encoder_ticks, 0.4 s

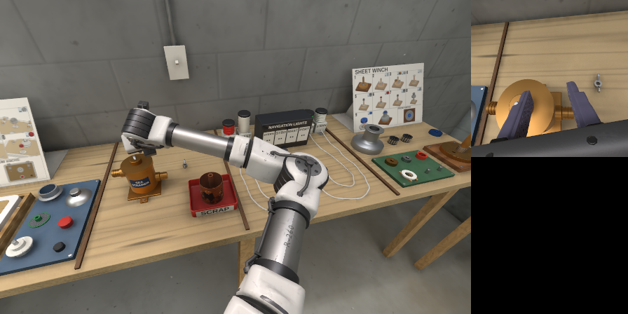R joints 48 91 -79 110 -121 74 55, 854 75 168, 69 11 -71, 15 -99 0, 46. Torso joints 628. Base. Head -18 39. Camera 251 -26 571, 74 -23 -63, -30 -95 0
2597,3079,1154,3302,667,2889,2678,46,628,0,0,2048,1847,2495

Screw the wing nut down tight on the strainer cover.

2544,3115,1163,3064,853,2969,2512,46,629,0,0,2048,1848,2495
